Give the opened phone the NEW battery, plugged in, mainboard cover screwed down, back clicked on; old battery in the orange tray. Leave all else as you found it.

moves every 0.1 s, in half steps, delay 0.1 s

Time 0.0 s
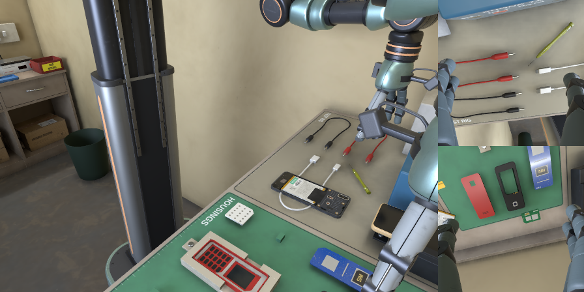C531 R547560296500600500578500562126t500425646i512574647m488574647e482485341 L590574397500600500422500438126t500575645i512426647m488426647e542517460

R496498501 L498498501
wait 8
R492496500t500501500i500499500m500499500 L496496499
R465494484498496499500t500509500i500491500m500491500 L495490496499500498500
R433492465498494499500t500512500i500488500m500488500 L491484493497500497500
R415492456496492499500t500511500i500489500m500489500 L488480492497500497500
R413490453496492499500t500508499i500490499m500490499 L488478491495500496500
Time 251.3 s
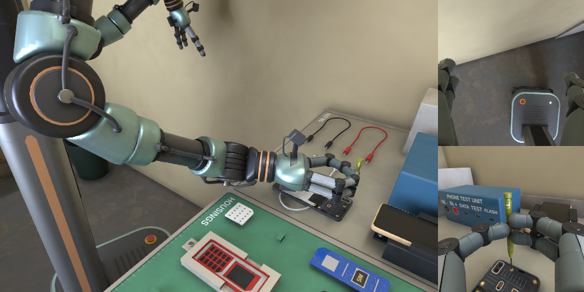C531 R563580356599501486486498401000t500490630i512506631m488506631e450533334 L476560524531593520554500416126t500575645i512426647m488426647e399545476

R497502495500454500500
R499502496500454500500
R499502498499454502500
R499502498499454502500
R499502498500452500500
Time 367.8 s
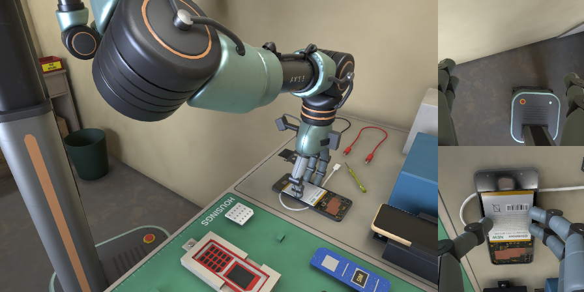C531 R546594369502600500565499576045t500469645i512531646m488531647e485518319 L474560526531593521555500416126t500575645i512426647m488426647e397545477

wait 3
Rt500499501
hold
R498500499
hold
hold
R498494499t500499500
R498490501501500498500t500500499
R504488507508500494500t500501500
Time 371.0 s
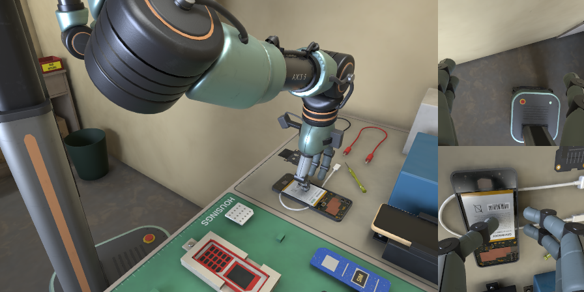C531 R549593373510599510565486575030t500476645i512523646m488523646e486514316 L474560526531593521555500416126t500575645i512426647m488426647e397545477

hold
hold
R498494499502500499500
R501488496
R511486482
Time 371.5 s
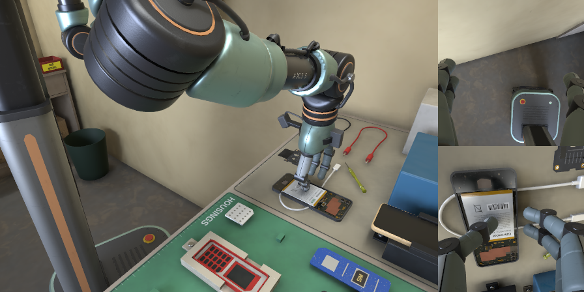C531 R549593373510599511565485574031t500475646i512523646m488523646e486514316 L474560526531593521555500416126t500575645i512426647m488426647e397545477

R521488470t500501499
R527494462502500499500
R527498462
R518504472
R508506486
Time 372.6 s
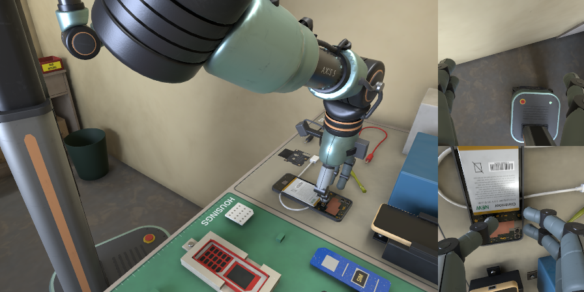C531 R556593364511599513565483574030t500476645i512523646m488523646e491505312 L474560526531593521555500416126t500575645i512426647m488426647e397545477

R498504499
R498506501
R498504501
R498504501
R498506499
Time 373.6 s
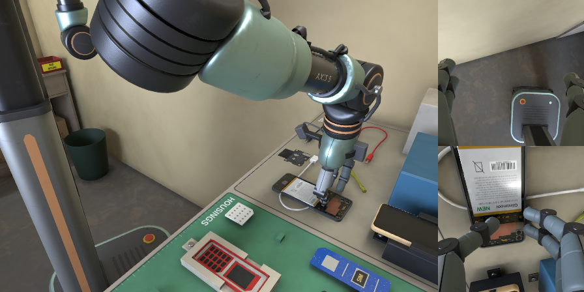C531 R556594363511599512565484575029t500477645i512523646m488523646e490508313 L473560526531593521555500416126t500575645i512426647m488426647e397545477

hold
hold
hold
R498496501
R495490503
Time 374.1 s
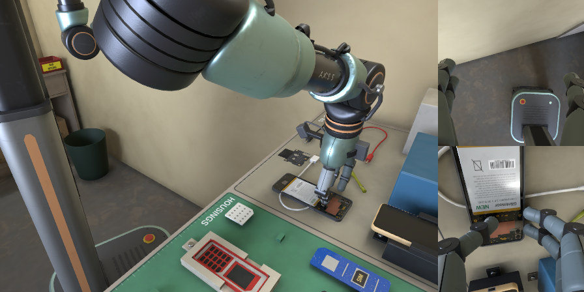C531 R557594363511599512565484575030t500476646i512523646m488523646e490507313 L474560526531593521555500416126t500575645i512426647m488426647e397545477

R489488511
R480490521t500501499
R473494530
R472496534
R475498532
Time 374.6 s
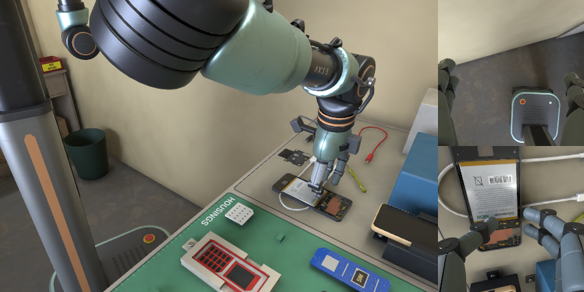C531 R553592367511599512565484574030t500476646i512523646m488523646e490507312 L474560526531593521555500416126t500575645i512426647m488426647e397545477

R478500527
R487500517
R494502507
hold
R496500499
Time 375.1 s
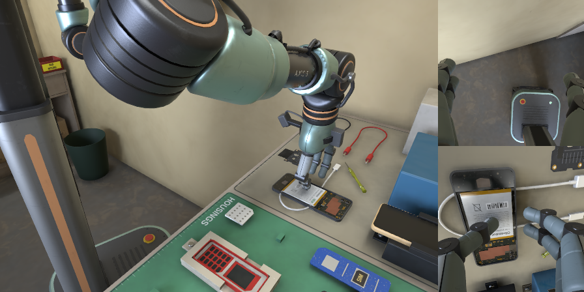C531 R550593373511599512565484574030t500476645i512523646m488523646e486512315 L474560526531593521555500416126t500575645i512426647m488426647e397545477

hold
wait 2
R498500499
R498504499
R498506501
R498506501
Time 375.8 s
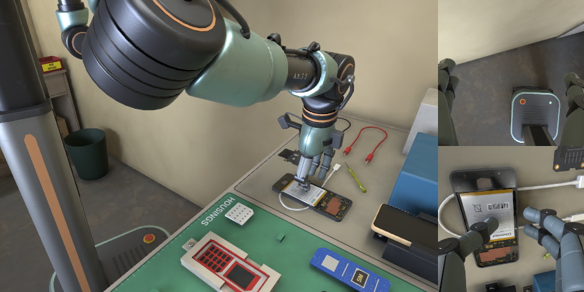C531 R549594373511599512565484574030t500476645i512523646m488523646e486513315 L474560526531593521555500416126t500575645i512426647m488426647e397545477

R498508501
R498510501502500501500t500499501
R499512502
R500498500500500500500t500498502
R499498502t500497502
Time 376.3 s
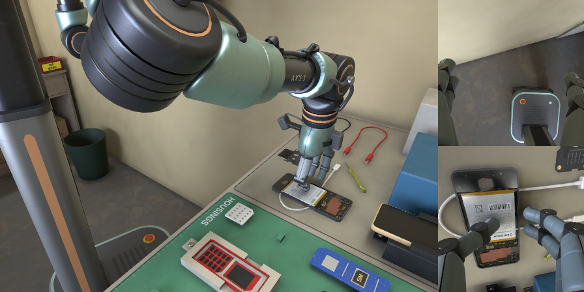C531 R549594372510599512564484575028t500478644i512523646m488523646e486514316 L473560526531593521555500416126t500575645i512426647m488426647e397545477

hold
hold
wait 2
R498496499502500499500
R501490496
R511486484
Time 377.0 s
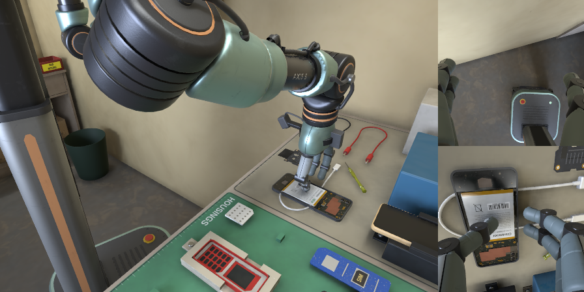C531 R549593373510599512564484575031t500475646i512523646m488523646e486513315 L474560526531593521555500416126t500575645i512426647m488426647e397545477

R521488470502502501500t500501499
R527492462
R529498462
R520504474
R510506486
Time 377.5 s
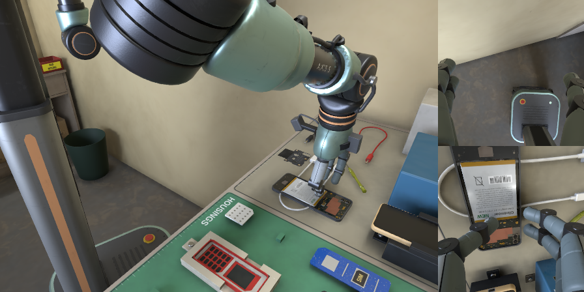C531 R555592366510599513565483574030t500476645i512523646m488523646e491505312 L474560526531593521555500416126t500575645i512426647m488426647e397545477

R501504496
hold
hold
hold
R498500501
R498502501
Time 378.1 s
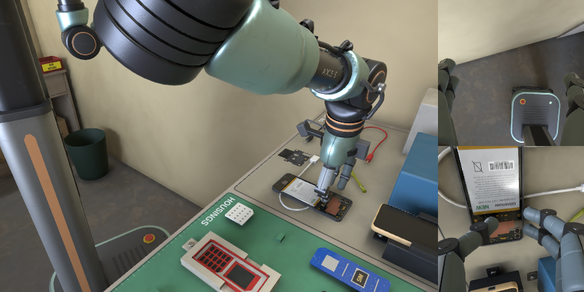C531 R556593364510599513565483574030t500476645i512523646m488523646e491506312 L474560526531593521555500416126t500575645i512426647m488426647e397545477

R498504499
R498504499
R498504499
R498506499
R498508499t500500501
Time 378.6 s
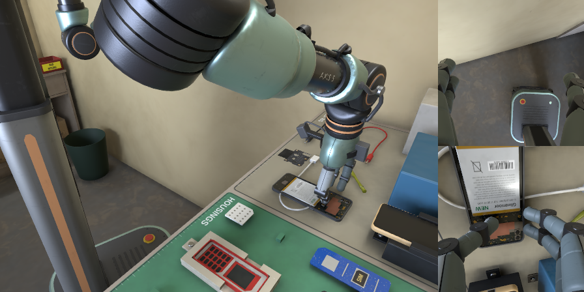C531 R557594364510599513565483574030t500476645i512523646m488523646e490507313 L474560526531593521555500416126t500575645i512426647m488426647e397545477

R498510499t500499501
R500500500500500500500
Rt500497502
hold
R498500499
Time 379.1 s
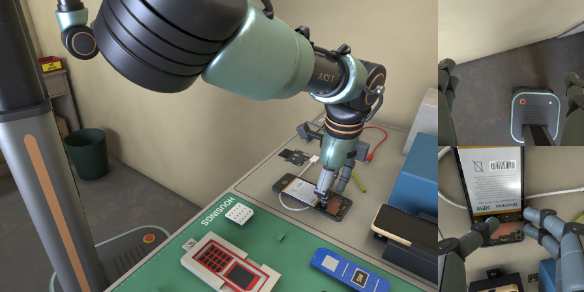C531 R556594364510599512565484575029t500477645i512523646m488523646e490508313 L474560526531593521555500416126t500575645i512426647m488426647e397545477

hold
Rt500498501
Rt500496501i500501500m500501500
R498498499t500487501i500509500m500509500
R498490501t500480500i500513500m500513500
R490482497498500501500t500479500
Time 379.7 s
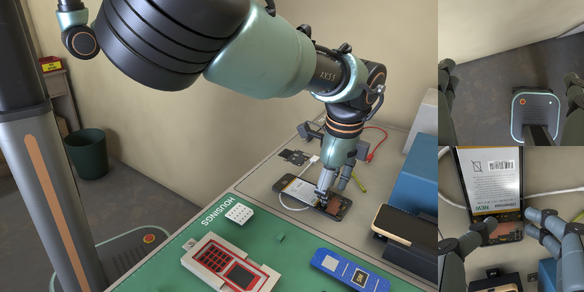C531 R557594364510599512565484574038t500472646i512527646m488527646e491507313 L474560526531593521555500416126t500575645i512426647m488426647e397545477

R482474491492500508500t500489499m500507500
R474472489486500513500t500501499
R472474488484500514500t500506499
R477482492487500509500t500506500
R487490494493500504500
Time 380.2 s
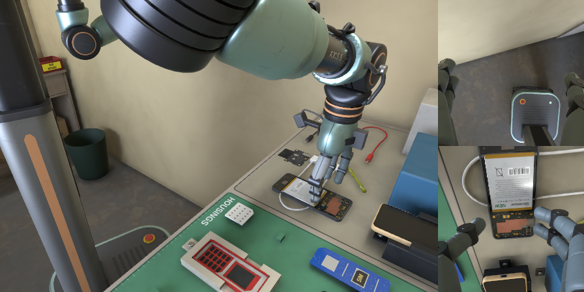C531 R552588361502600503566497575058t500461645i512536646m488536646e493503311 L474560526531593521555500416126t500575645i512426647m488426647e397545477

R494496498
hold
hold
R497496512
R496496528
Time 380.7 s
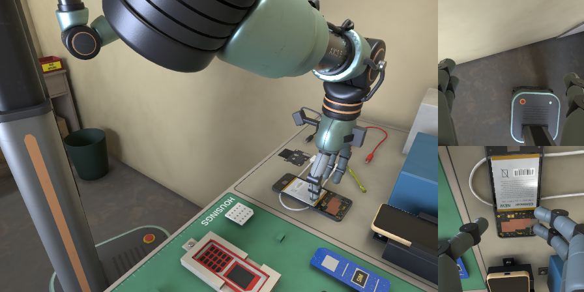C531 R551588361501600501566499575056t500463645i512536646m488536646e493503311 L474560526531593521555500416126t500575645i512426647m488426647e397545477

R497494557500498500500
R499492585
R499490608501498498500
R498490612501498498500
R498490612
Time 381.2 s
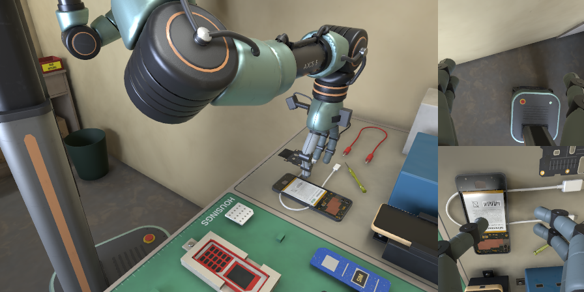C531 R551586380501600501565498576056t500463645i512536646m488536646e490522326 L474560526531593521555500416126t500575645i512426647m488426647e397545477

R497492601500498500500
R498492584
R497494555501498498500
R498496531
R497498510
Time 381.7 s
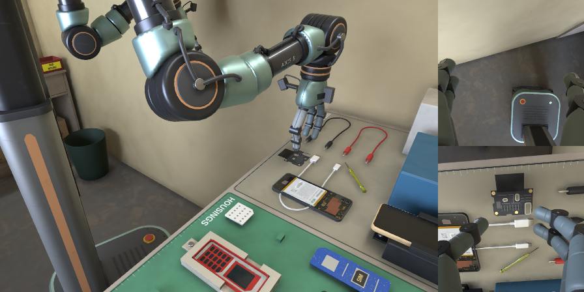C531 R551585401501600501563498577056t500463645i512536646m488536646e487538353 L474560526531593521555500416126t500575645i512426647m488426647e397545477

hold
hold
R500502500
R500518500
R500534500
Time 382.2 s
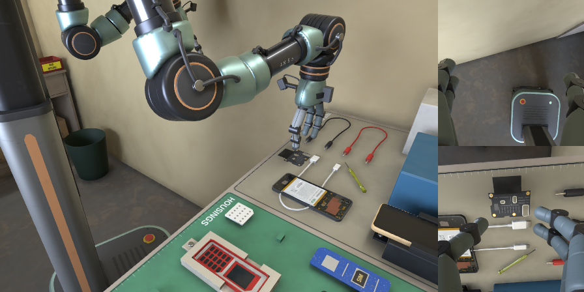C531 R551585402501600502563498577056t500463645i512536646m488536646e487538355 L474560526531593521555500416126t500575645i512426647m488426647e397545477

R498540499
R498538501500500500500
R498528501
R498518499
hold
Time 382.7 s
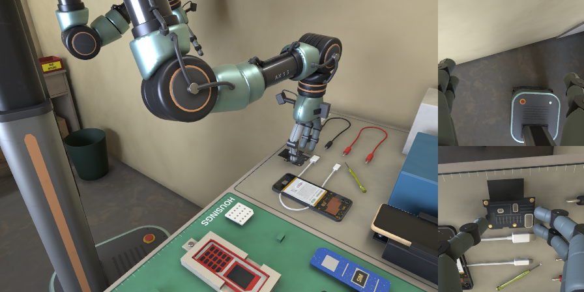C531 R551595402501600501563498577056t500463645i512536646m488536646e484540357 L474560526531593521555500416126t500575645i512426647m488426647e397545477

hold
R498498499
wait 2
R498500499
R498502499
R498504499
R498504499
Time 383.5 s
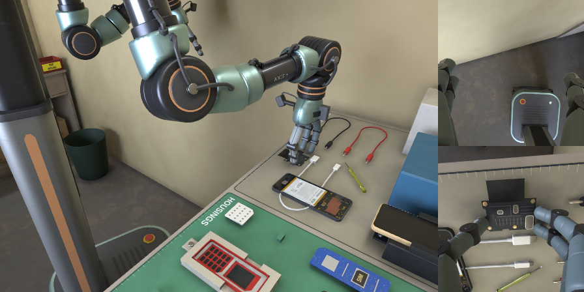C531 R551596402501600501563498577056t500463645i512536646m488536646e484540357 L474560526531593521555500416126t500575645i512426647m488426647e397545477

R498504499
R498498499
hold
hold
hold
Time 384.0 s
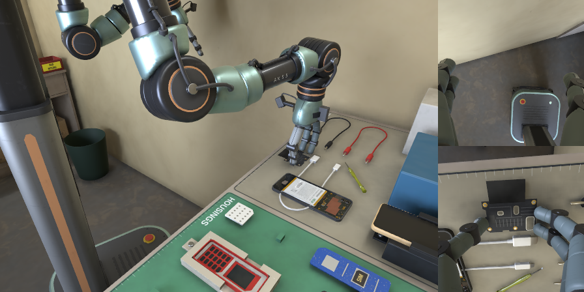C531 R551596402501600501563498577056t500463645i512536646m488536646e484540358 L474560526531593521555500416126t500575645i512426647m488426647e397545477

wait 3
R500500500t500499500
hold
R498502499
Rt500505500i500495500m500495500
hold
hold
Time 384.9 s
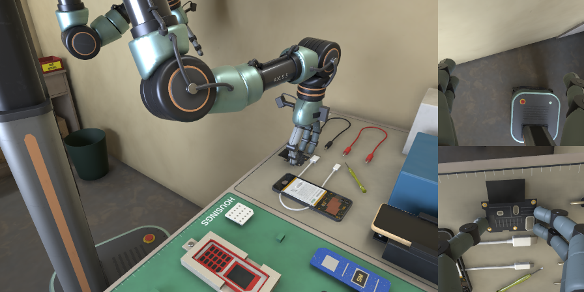C531 R551596402501600501563498577054t500463645i512534646m488534646e484540358 L474560526531593521555500416126t500575645i512426647m488426647e397545477

Rt500505500i500495500m500495500
Rt500505500i500495500m500495500
hold
Rt500505500
Rt500501500i500499500m500499500
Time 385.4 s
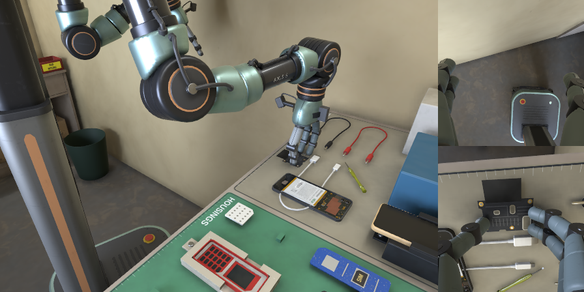C531 R551596402501600501563499577047t500465646i512528647m488528647e484540358 L474560526531593521555500416126t500575645i512426647m488426647e397545477

Rt500505499i500497499m500497499
R500500500t500509498i500495499m500495499
Rt500510498i500494499m500493499
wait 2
R498492501
R498478499
R499452498
R497434489
R491446458
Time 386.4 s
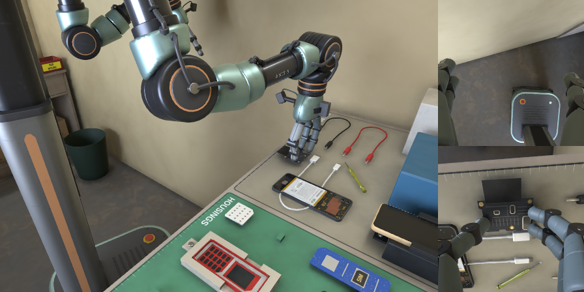C531 R551592402501600501563498577047t500465645i512529647m488529647e485539356 L474560526531593521555500416126t500575645i512426647m488426647e397545477

R484468423500502500500
R479488397
R475496385499504502500
R476504398
R480506416
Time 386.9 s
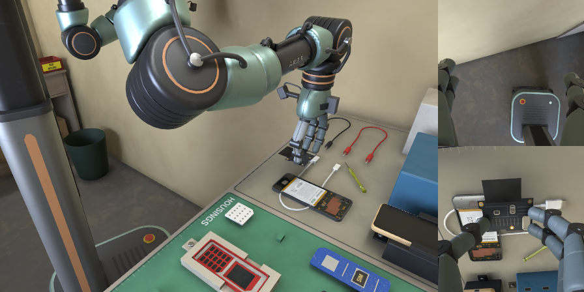C531 R547584382501600501564498576047t500465645i512529647m488529647e487525328 L474560526531593521555500416126t500575645i512426647m488426647e397545477

R489508451500502500500
R497510482
R498508499
R498502501
hold
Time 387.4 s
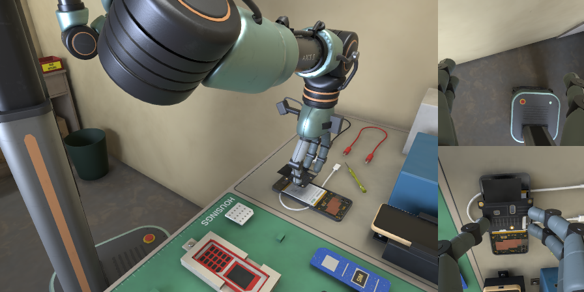C531 R545587371501600501566499575047t500465645i512529647m488529647e489512316 L474560526531593521555500416126t500575645i512426647m488426647e397545477

hold
R517498484
R539500465
R557502449
R560504446501498498500
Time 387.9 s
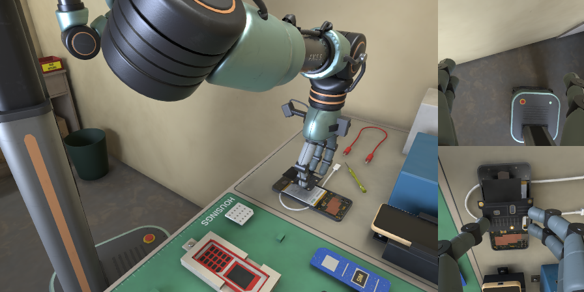C531 R549587367501600501566499575047t500465645i512529647m488529647e491510315 L474560526531593521555500416126t500575645i512426647m488426647e397545477

R547510457
R528514473
R509518490
R501518498
R498514501
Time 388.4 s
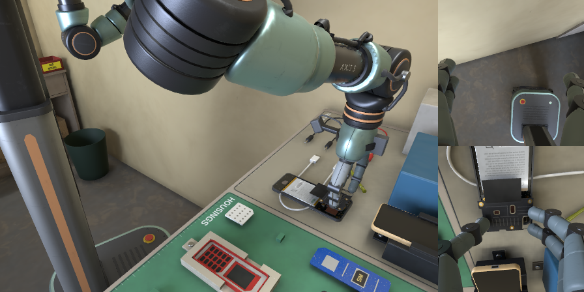C531 R559591358501600502565498576047t500465645i512529647m488529647e494510316 L474560526531593521555500416126t500575645i512426647m488426647e397545477

R498508501
R498504499
hold
hold
hold
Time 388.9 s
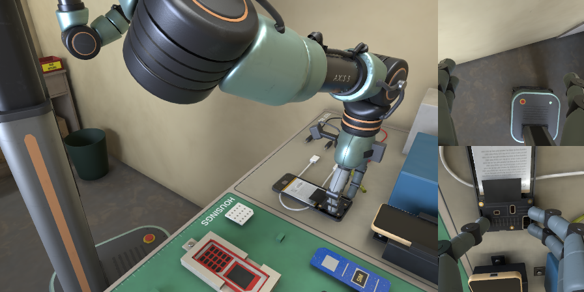C531 R559593358502600501565498576047t500465645i512529647m488529647e493512318 L474560526531593521555500416126t500575645i512426647m488426647e397545477

hold
R496500501
R496502501
R498502501
R498502501
R498502501
R498502499
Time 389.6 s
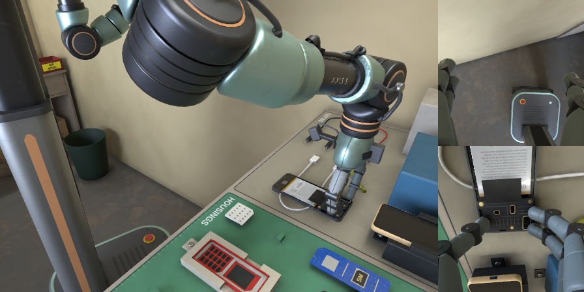C531 R559594358502600501565498576047t500465645i512529647m488529647e493513319 L474560526531593521555500416126t500575645i512426647m488426647e397545477

R498502499
R498504501
R498504501
R498498499
hold
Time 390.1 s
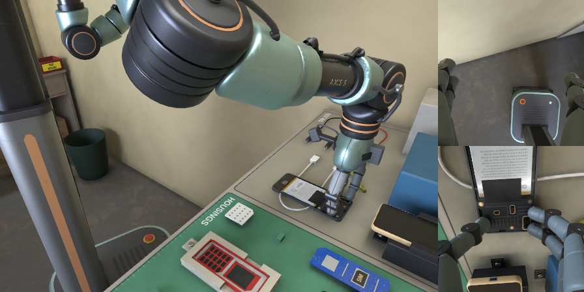C531 R559595358502600501565498576047t500465645i512529647m488528647e492514319 L474560526531593521555500416126t500575645i512426647m488426647e397545477

hold
R498498501
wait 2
Rm500493498
Rt500508499i500496499m500496499
Rt500503500i500501500m500501500
Rt500500501i500505500m500505500
Rt500499500i500506500m500506500
Ri500506500
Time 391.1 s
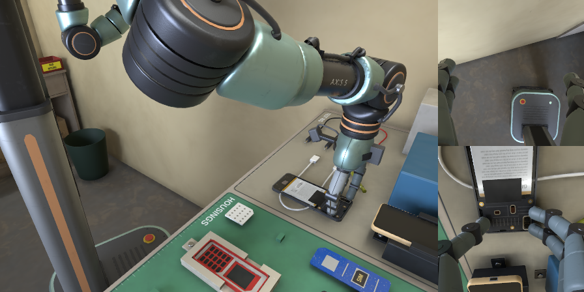C531 R559595358501600501565498576048t500465646i512530647m488531647e492514319 L474560526531593521555500416126t500575645i512426647m488426647e397545477

hold
hold
Ri500501500
Ri500499500
Ri500499500
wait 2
R498492501
R498482501
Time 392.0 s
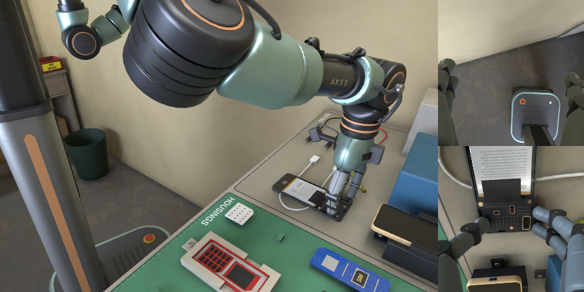C531 R559595358501600501565498576053t500464645i512534647m488534647e492514319 L474560526531593521555500416126t500575645i512426647m488426647e397545477

R498460499
R499440498
R498434499
R498440501
R498462501
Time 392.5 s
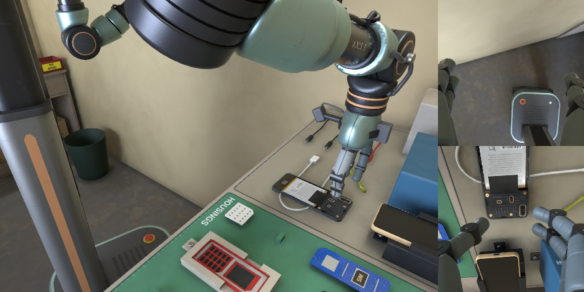C531 R559583358502600501565498576053t500464645i512534647m488534647e497502313 L474560526531593521555500416126t500575645i512426647m488426647e397545477

hold
hold
hold
Ri500501500
Rt500494502i500506501m500506501
Rt500481504i500519503m500519503
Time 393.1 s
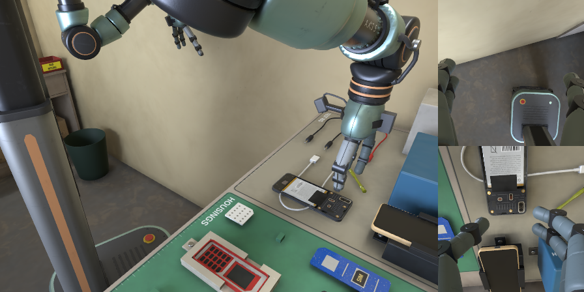C531 R559580358502600501565498576053t500464645i512534647m488534647e499496311 L474560526531593521555500416126t500575645i512426647m488426647e397545477

Rt500473503i500531502m500527502
Rt500470499i500532499m500533499
Rt500479497i500524497m500524497
Rt500485496
hold
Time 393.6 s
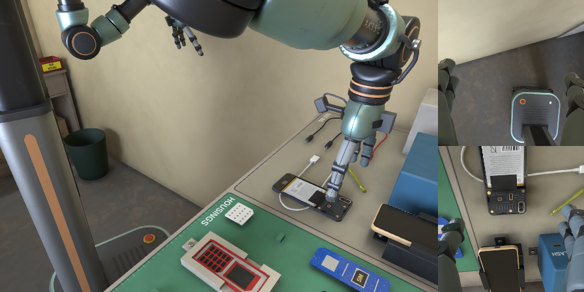C531 R559580358502600501565498576124t500430647i512571648m488571648e499496311 L474560526531593521555500416126t500575645i512426647m488426647e397545477

Rt500496499m500502499
hold
Rt500505501i500496500m500496500
R498498506500492500500t500513500i500488500m500488500
R499498510500478500500t500512500m500488500
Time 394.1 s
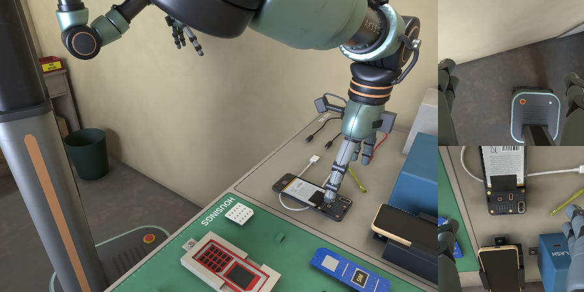C531 R559580358502600501565498576126t500427646i512572647m488571647e499496311 L474560526531593521555500416126t500575645i512426647m488426647e397545477

R499500518500460500500t500510499i500490499m500489499
R501500525500444500500t500507499i500490499m500489499
R502502530500438500500t500506500i500490500m500489500
R502502530500434500500t500505500i500489500m500488500
R500502529500434500500t500506500i500488500m500487497
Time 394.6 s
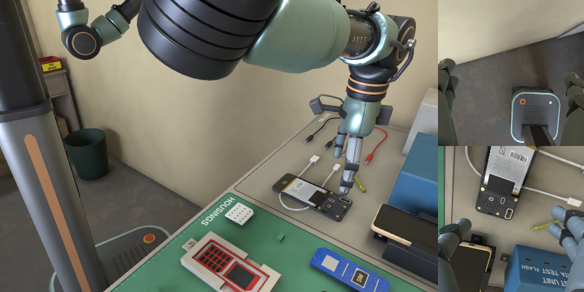C531 R560581364500600502527498596094t500442646i512554647m488553646e498506315 L474560526531593521555500416126t500575645i512426647m488426647e397545477

R502500530501434498500t500507499i500489496m500488493
R504500530501432498500t500508500i500488492m500487488
R505502526500434500500t500509500i500487485m500488487
R508504525498434499500t500509496i500488487m500489490
R513504522499434498500t500509493i500490491m500490495
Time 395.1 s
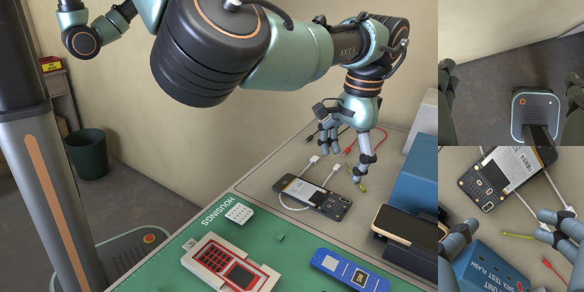C531 R562582371499600502468498595064t500453645i512535636m488532634e497516324 L474560526531593521555500416126t500575645i512426647m488426647e397545477

R515504521501434498500t500509489i500490496m500491498
R518504517500434500500t500512487i500489499m500495499
R519506515498432499500t500511490i500495500m500495500
R521506514499434498500t500509494i500495500m500495500
R522506512499434498500t500506498i500497500
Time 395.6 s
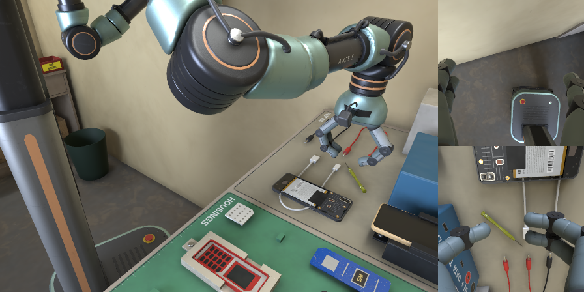C531 R567584376499600501421499561036t500470630i512522630m488522630e499523334 L474560526531593521555500416126t500575645i512426647m488426647e397545477

R523506513499434498500t500505500
R521506514499436498500t500508500m500499500
R519504514500442500500t500504500
R512502508500456500500
R507502506501470498500i500499500m500499500
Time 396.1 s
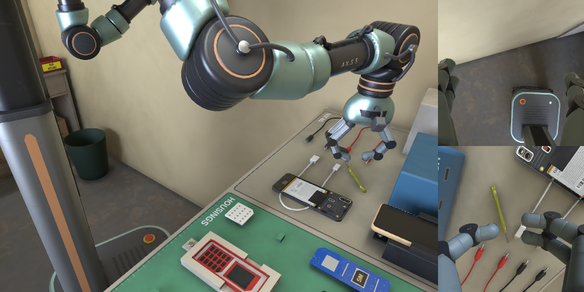C531 R573585379499600500401499510024t500478629i512519630m488519631e502527343 L474560526531593521555500416126t500575645i512426647m488426647e397545477

R501500502499486498500t500502499i500497499m500497499
Rt500501500i500499500m500499500
R498496499t500502500i500501500m500501500
Rt500501501
R500500500
R502514499
R507528496
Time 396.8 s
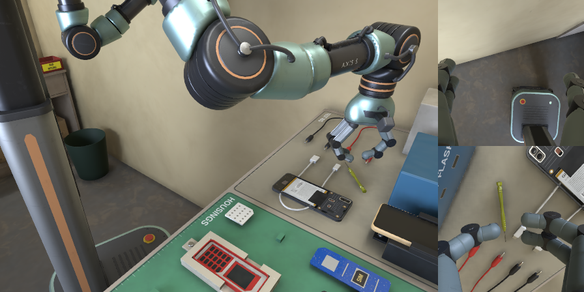C531 R574586380500600500400500501022t500480629i512519630m488519630e502527344 L474560526531593521555500416126t500575645i512426647m488426647e397545477

R512542495500498500500
R512548495
R509544498
R502536499
R500524500
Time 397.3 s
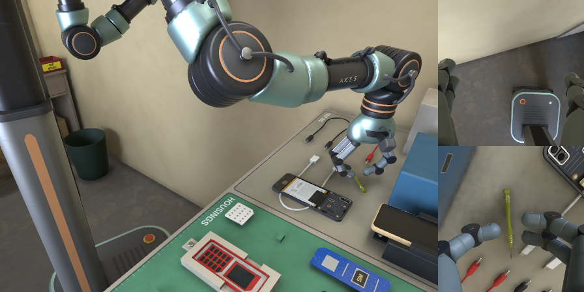C531 R577597379499600500400499500022t500480630i512519630m488519630e503529350 L474560526531593521555500416126t500575645i512426647m488426647e397545477

R498516499
hold
hold
Rt500504500i500496500m500496500
Rt500505500m500495500
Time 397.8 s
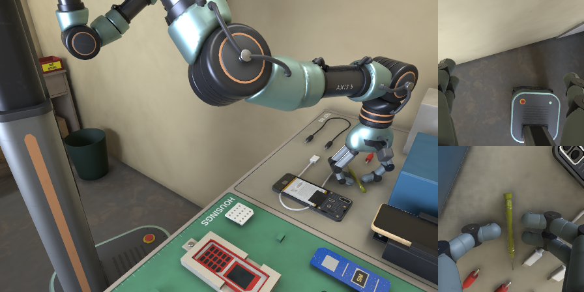C531 R577601379500600500400500500022t500480629i512519630m488519630e503530352 L474560526531593521555500416126t500575645i512426647m488426647e397545477

Ri500495500
Rt500503500i500495500m500495500
Rt500503500i500495500m500495500
Ri500495500
Rt500503500i500495500m500495500
